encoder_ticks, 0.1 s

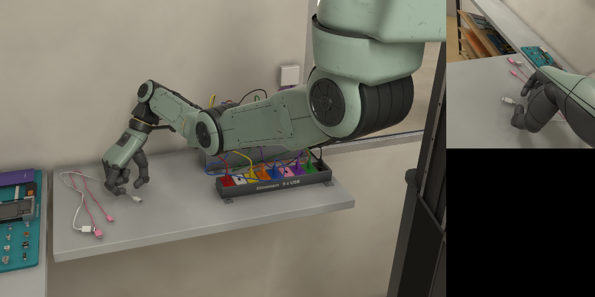R joints 59 55 34 36 -99 -95, 511 -489 869, -5 6 -100, 76 65 0, 13, tips 22 33 129, 23 79 130, 8 52 90, -14 49 80. Torso joints 621. Camera 285 672 1612, -2 -88 -47, -100 2 -1
2718,2677,2440,2461,927,968,13,22,33,129,23,79,130,8,52,90,-14,49,80,621

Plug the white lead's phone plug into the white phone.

2717,2676,2408,2458,954,940,8,22,37,129,23,75,130,8,52,90,-13,48,79,621
